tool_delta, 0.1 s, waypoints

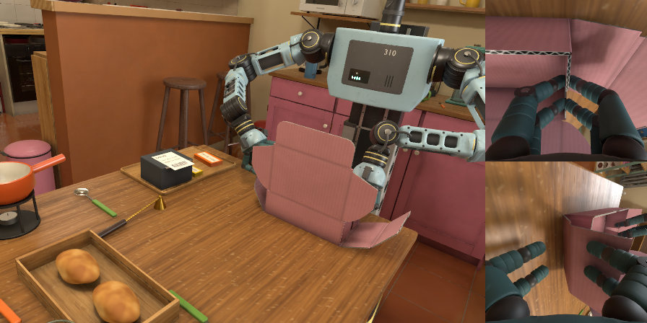R 126 444 987, 56 71 -41, 57 -70 -42, 47, tips 18 -32 116, 19 32 116, -19 32 116, -19 -32 116. L 344 457 790, -25 90 -36, 81 -1 -58, 0, tips 19 7 129, 19 -5 130, -19 -6 129, -19 3 127. Base. Camera 521, 4 39 92, 100 -10 0

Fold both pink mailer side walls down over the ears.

R498547550503499500499t500499501i500499501m500499501r500500500 L503502510500502500501t500475483i500539467m500538469r500466471 B500501500
